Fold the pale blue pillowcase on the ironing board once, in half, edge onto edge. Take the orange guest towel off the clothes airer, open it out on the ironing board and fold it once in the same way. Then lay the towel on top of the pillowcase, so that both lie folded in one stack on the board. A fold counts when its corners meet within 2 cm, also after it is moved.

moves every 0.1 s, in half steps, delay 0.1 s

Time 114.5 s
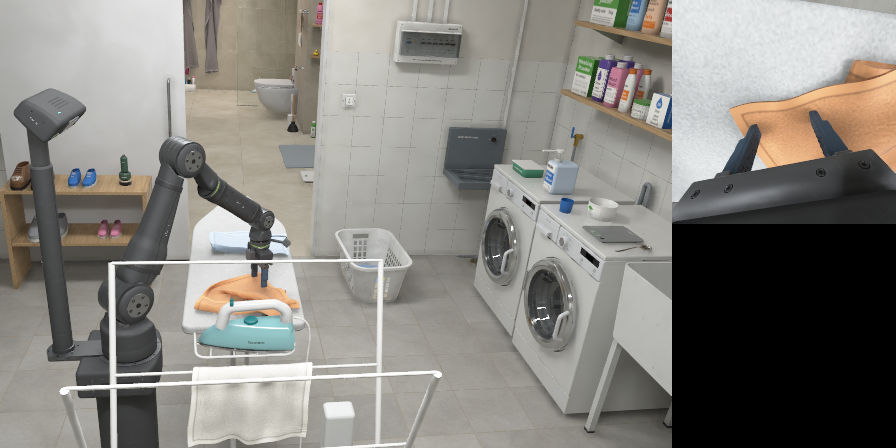C524 R453763717499600499551500414070

R500500500
R500502500
R500504500
R500506500
hold
R500504500
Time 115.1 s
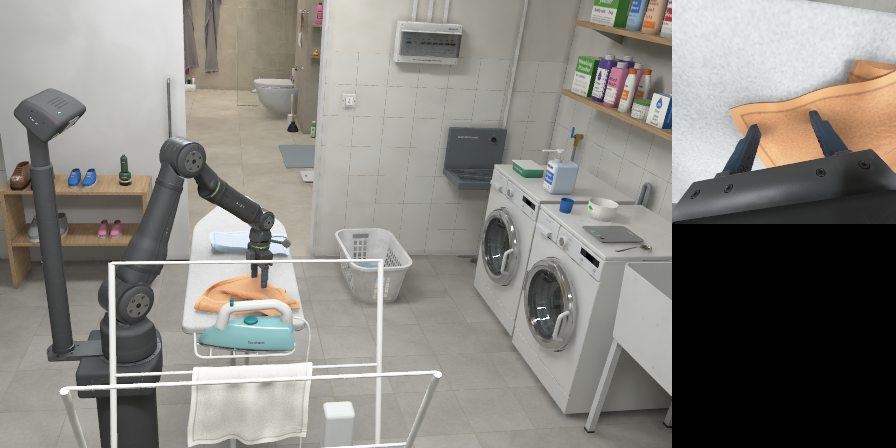C524 R453764717499600499551500414070

R500506500
R500506500
R500500500
hold
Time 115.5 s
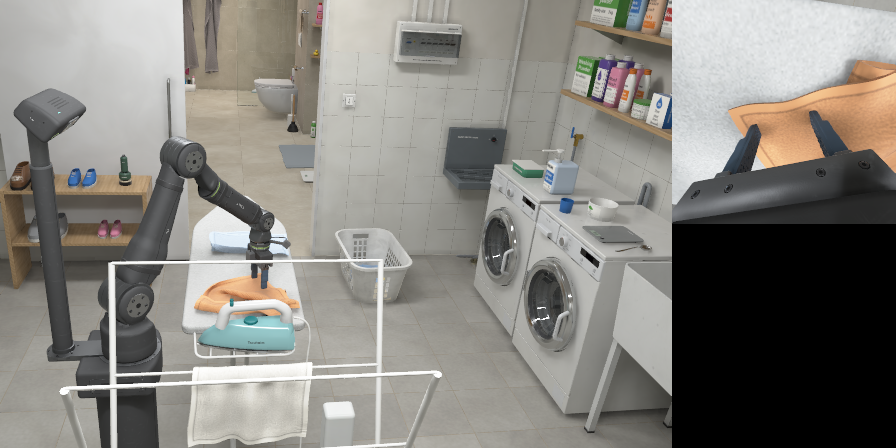C524 R453765717499600499551500414070

hold
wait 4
R493502513500490500500
R483502531501476499500
R473502546501464499500
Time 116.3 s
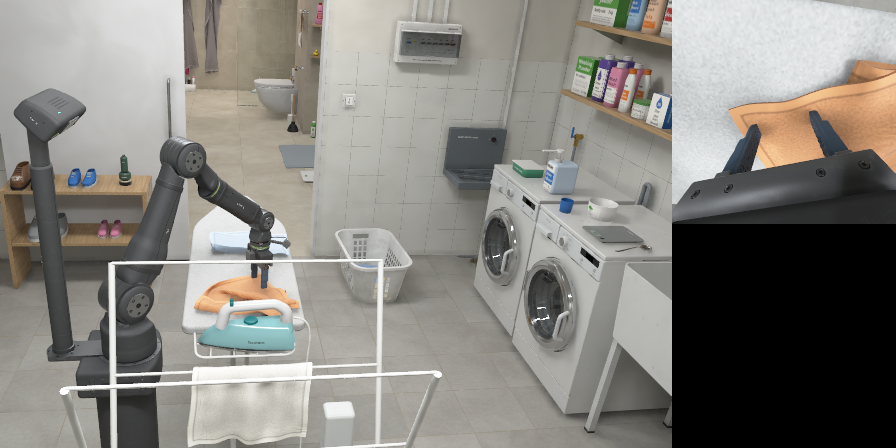C524 R452765719499600499555500416070

R471502551501460499500
R468504551500460500500
R467502549501460501500
R463502548501460501500
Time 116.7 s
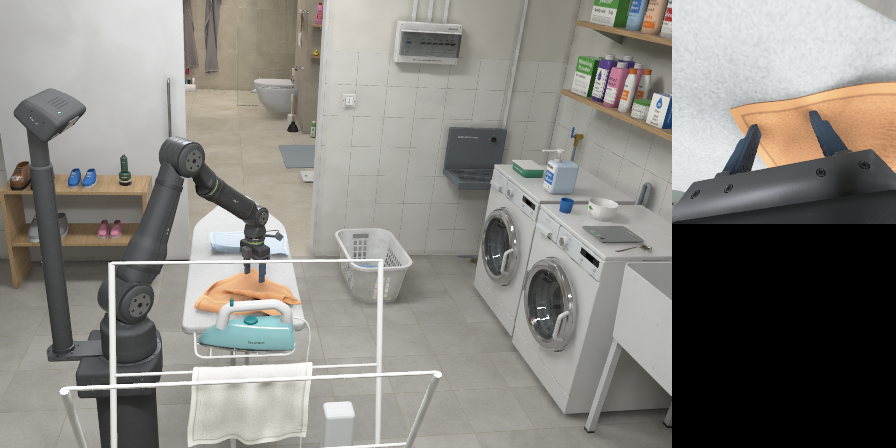C524 R446765729500600500576500434070

R461502543500460500500
R457502542500460500500
R457504539501460501500
R454502536501460501500
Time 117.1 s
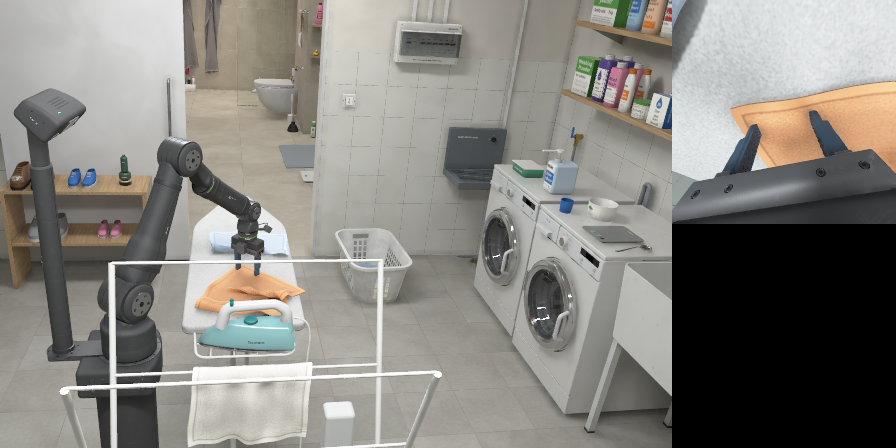C524 R438765737500600500591500458070

R454502533500460500500
R449502531500460500500
R447502526501460501500
R445502523501460501500
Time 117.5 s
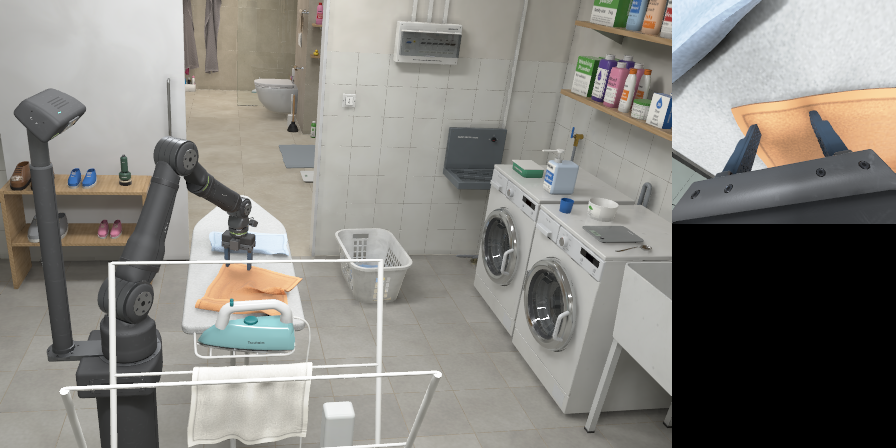C524 R429765744500600500599500486070

R446502519500460500500
R446502519500462500500
R453502515501466501500
R466502511501476501500
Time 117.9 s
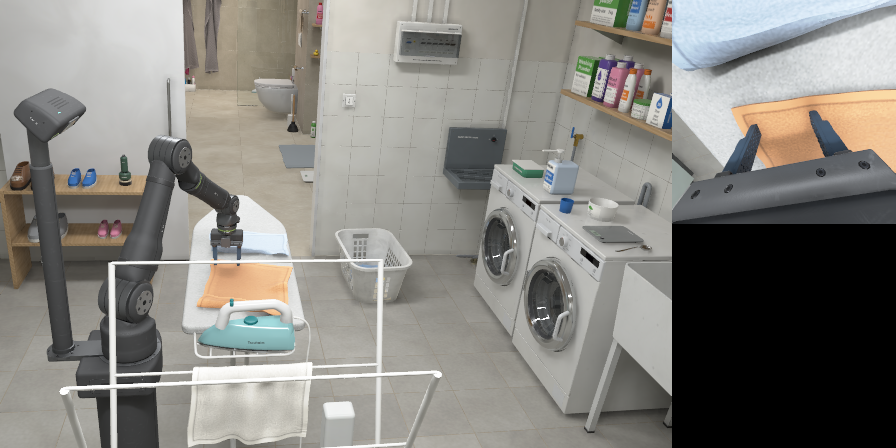C524 R418765748500600500599500512070

hold
hold
hold
R499470499
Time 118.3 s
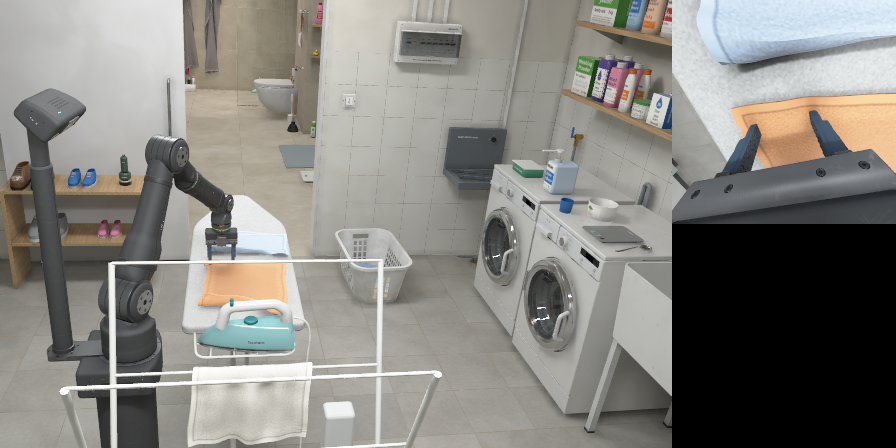C524 R415765749500600500598500520070

R501440493
R515418469500504500500
R530418440500508500500
R543422413500512500500
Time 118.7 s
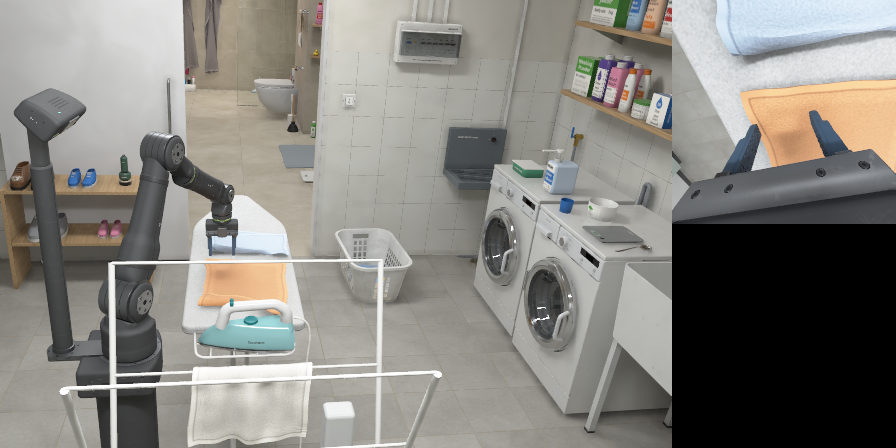C524 R418750743500600501598500517070

R548436400499512501500
R551440392499512501500
R552438390500514500500
R552440393499514499500
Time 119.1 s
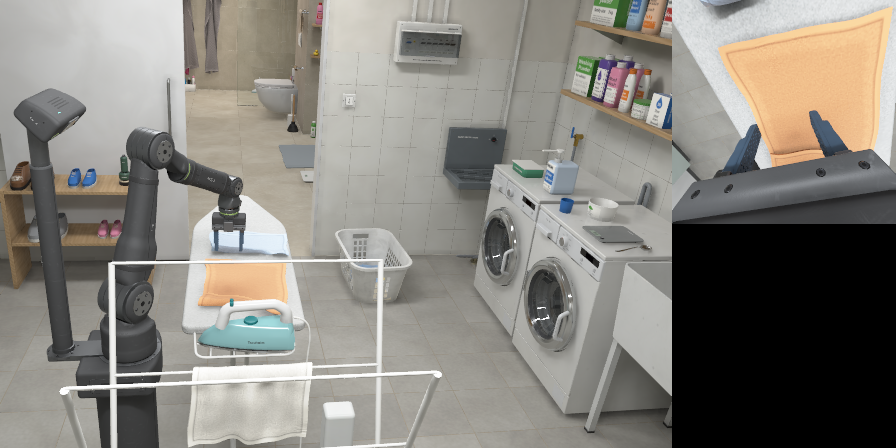C524 R428737721499600501600501508070

R552440393497514500500
R552440393497514500500
R554438389499514499500
R551442395499512499500
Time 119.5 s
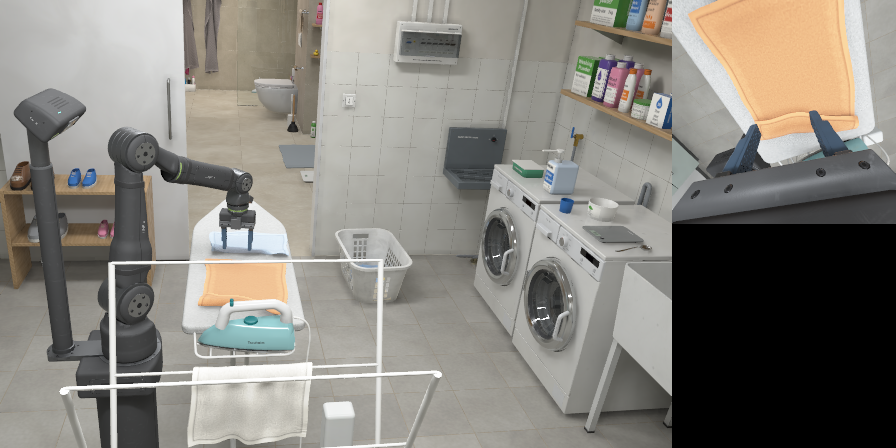C524 R438724699499600501600501499070

R548444397497512500500
R543452413497510500500
R535462430499508499500
R520480461
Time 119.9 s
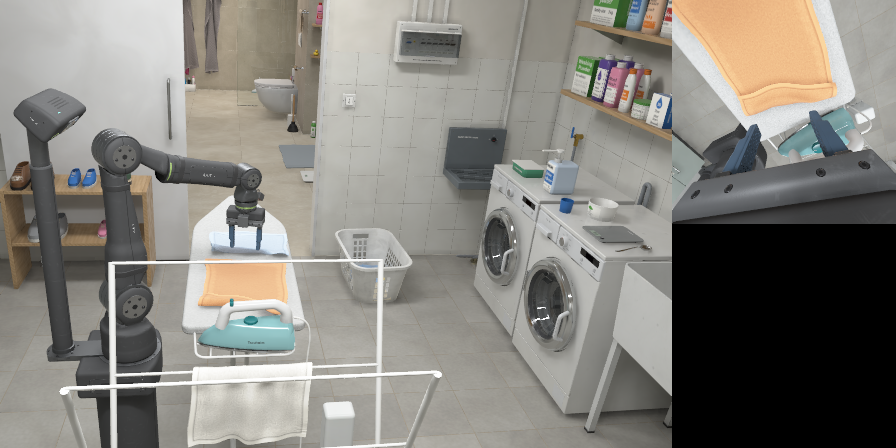C524 R447715682500600501600500491070

R507492485
hold
R500500500499502501500
hold
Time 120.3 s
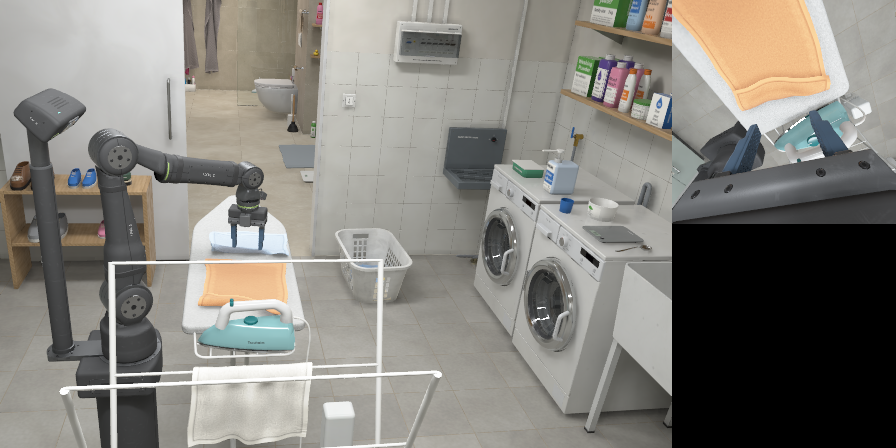C524 R448714679500600500600500491070

R500500500500500500500
R500504503499500499530
R496526513494498500500
R488554525490498501500
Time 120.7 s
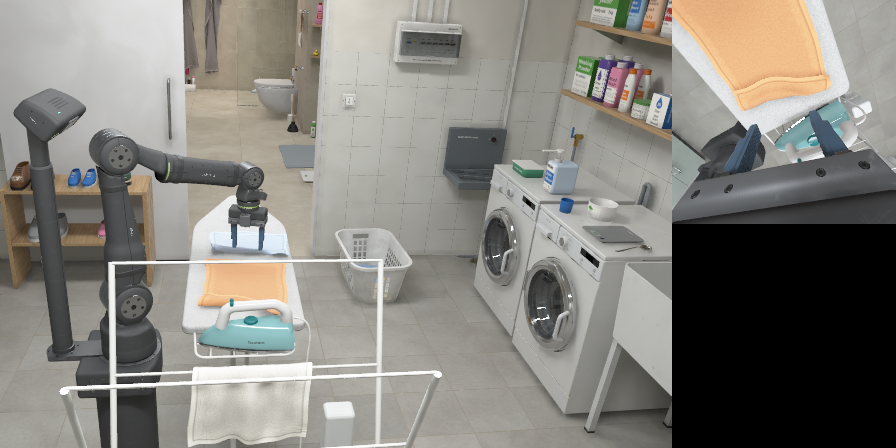C524 R447715680500600499600500491070

R483580537486496500500
R480596545483496500500
R477606551480494500500
R477610553479496501500
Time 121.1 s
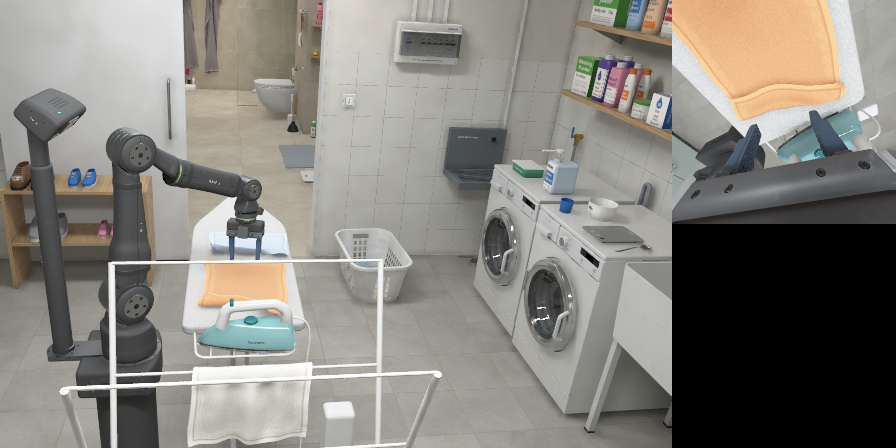C524 R443734689500599487600500493071

R477612553482496501500
R480602545484496501500
R486584528489496500500
R494564514
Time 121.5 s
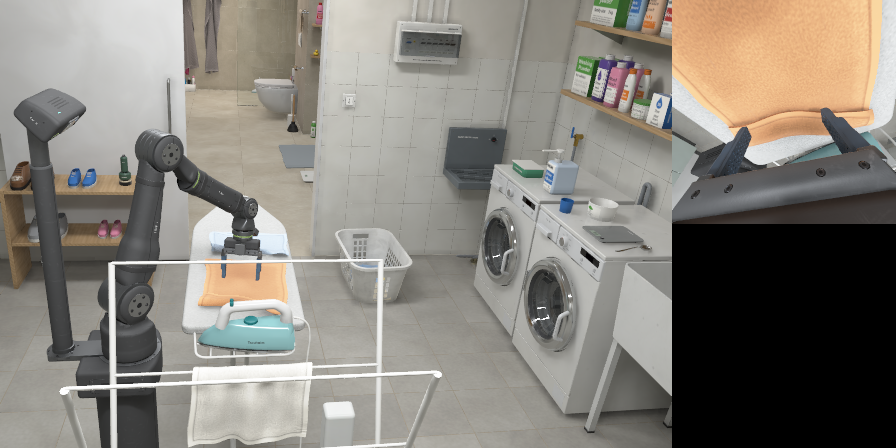C524 R439755698499597474600500496100

R499550504
R499542501
R499524499
R500510500
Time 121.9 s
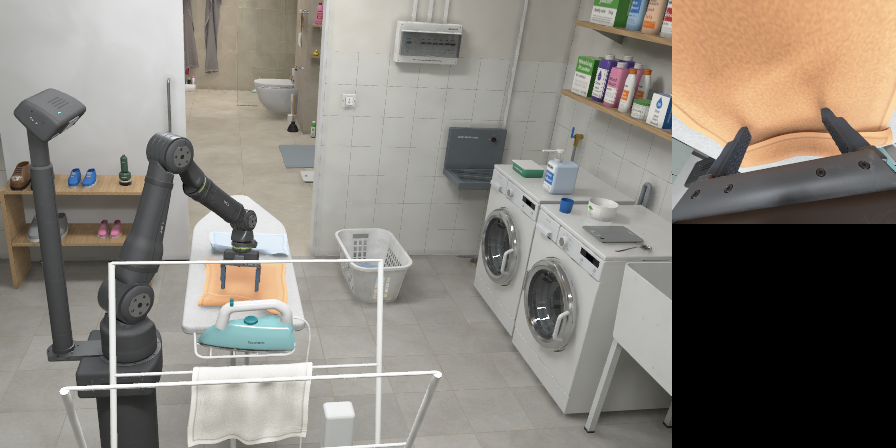C524 R439763698500597474600499497100

hold
hold
R500498469
R498500438499500501500
R497500417
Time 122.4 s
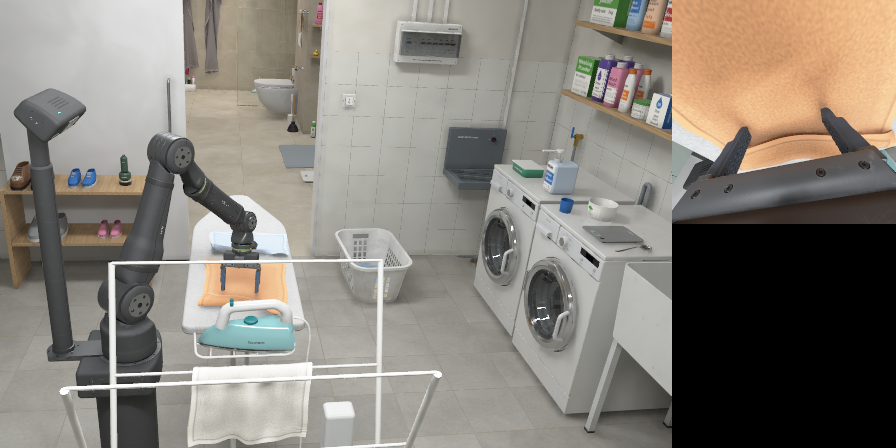C524 R439763694500597474600500497100

R498500418
R498498415
R497500414
R497500414
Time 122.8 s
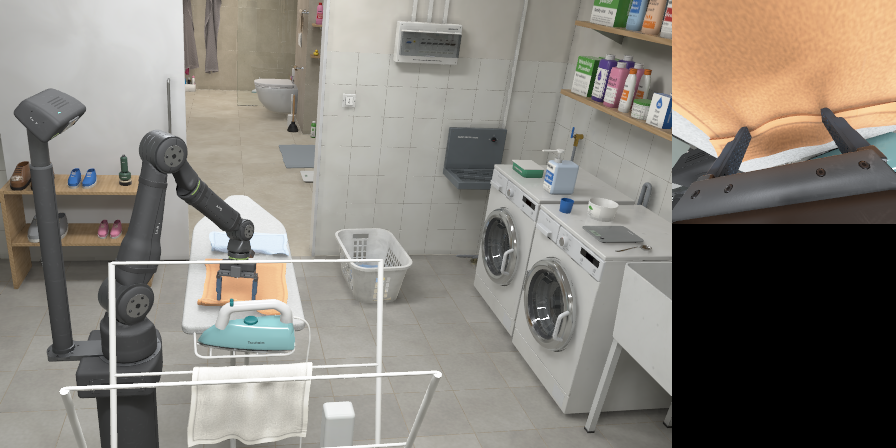C524 R438763677499597474600500497100

R497498417
R495488418
R497474431
R499444467500502500500
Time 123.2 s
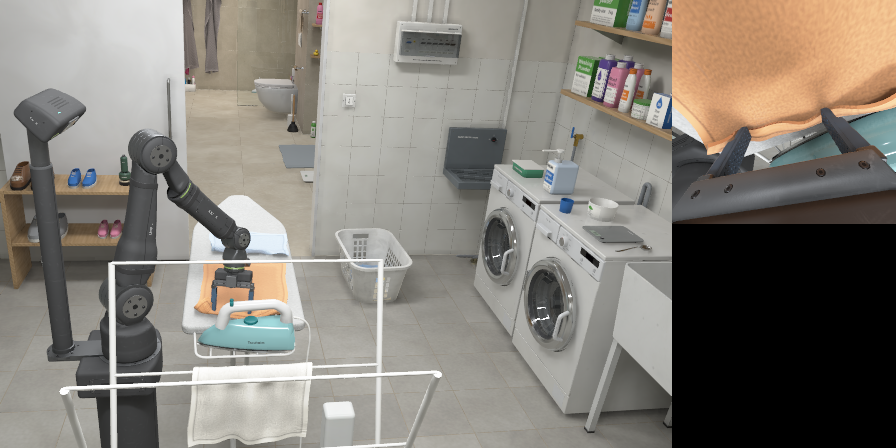C524 R438761661499597474600500497100

R505422514503502500500
R509412564508502500500
R514414598513504499500
R516416616516504499500
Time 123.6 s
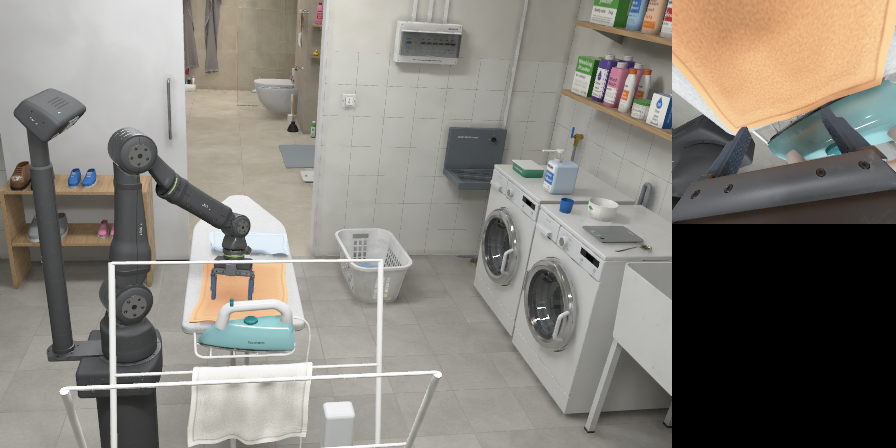C524 R439746666499598478600500495100

R516416619517504500500
R514418618517504500500
R516420616516502499500
R514422612514502500500
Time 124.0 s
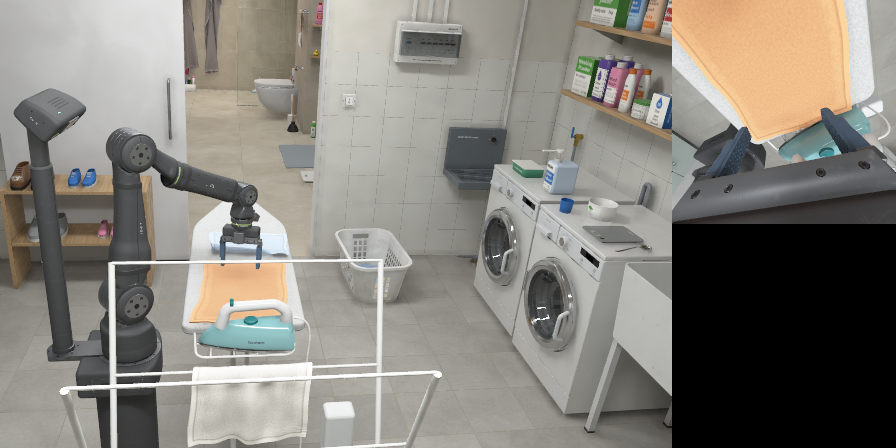C524 R442729690499599489600500492100

R513428602514504500500
R509444581511502500500
R508456562510502499500
R504478533
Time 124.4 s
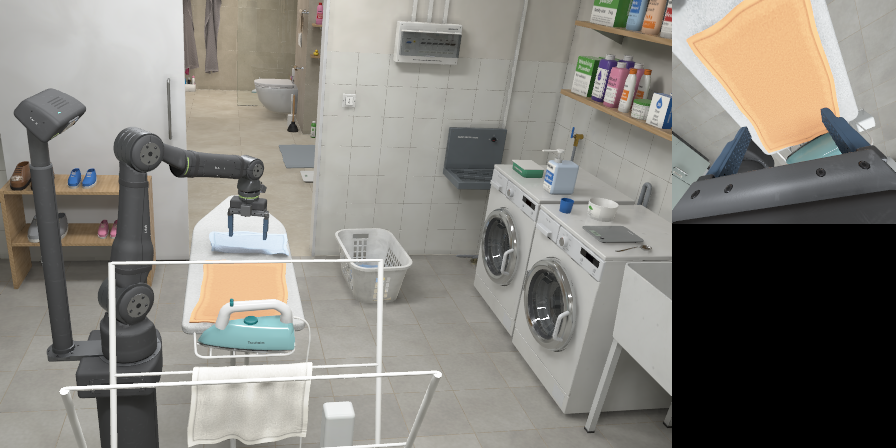C524 R444715709500600498600500491100

hold
hold
hold
hold
R513520519494508503478
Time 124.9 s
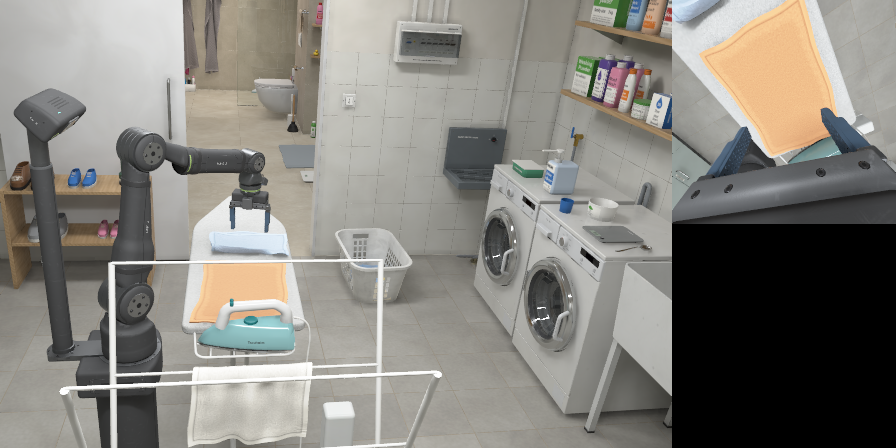C524 R445713712500600499600500490100

R524540538487518507500
R536562560479526510500
R539568568476530510500
R544578577474532511500
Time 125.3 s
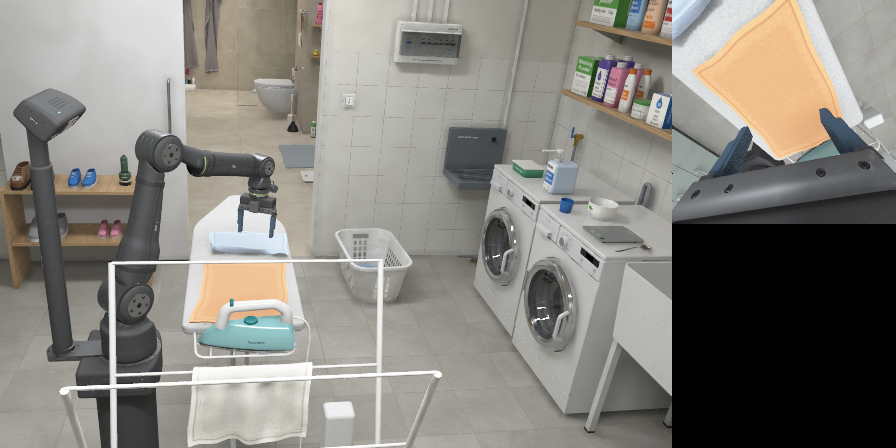C524 R451724722493599487597503474078

R544580580473534512500
R546582581470536512500
R546582581472536511500
R544580580473536512500
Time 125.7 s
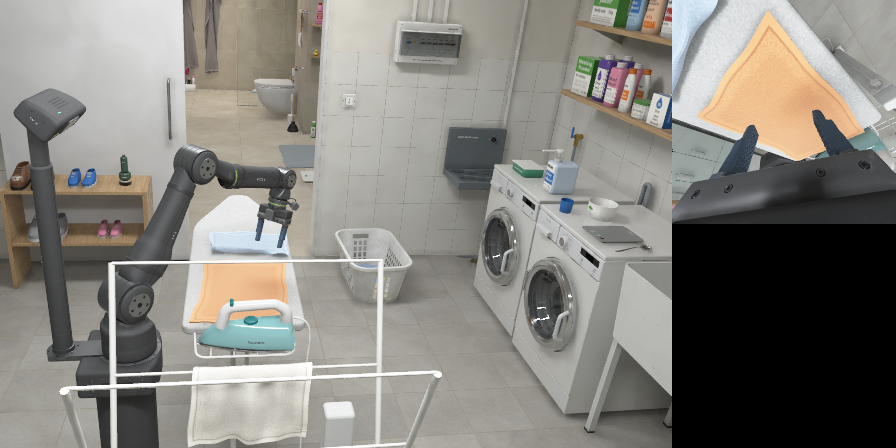C524 R460740739479593471587504450078

R540578575474532511500
R530574557482524507500
R518568536490514504500
R510556516496508501500
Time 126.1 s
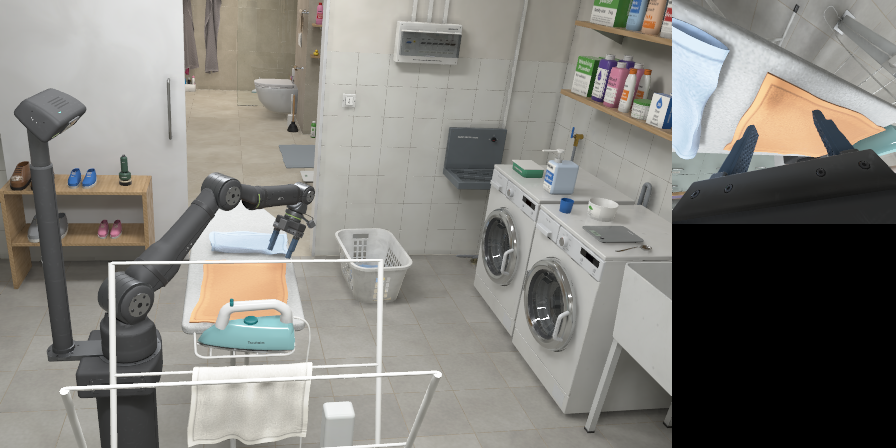C524 R467755750468587463576500435078

R503546506
R500526500
hold
hold
